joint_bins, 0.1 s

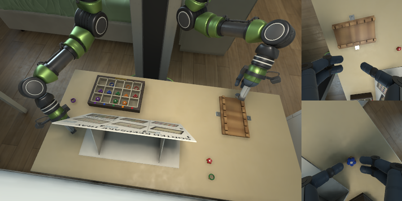R joints 22 3 87 39 -79 103, 495 -314 12, 0 0 -100, -63 -78 0, 34, tips 0 -26 130, 12 25 130, -12 25 130. L joints 46 -17 133 35 -94 126, 323 379 171, 0 0 -100, 95 -30 0, 36, tips 0 27 129, 12 -26 131, -12 -26 131. Torso joints 686. Base. Camera 716 54 730, -48 -3 -88, -11 99 3

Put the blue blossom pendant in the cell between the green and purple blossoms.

126 124 133 120 142 151 69 128 128 128 128 128 128 128 128 128 128 128 128 128 128 128 73 128 128 128 128 128 128 128 128 128 128 128 128 128
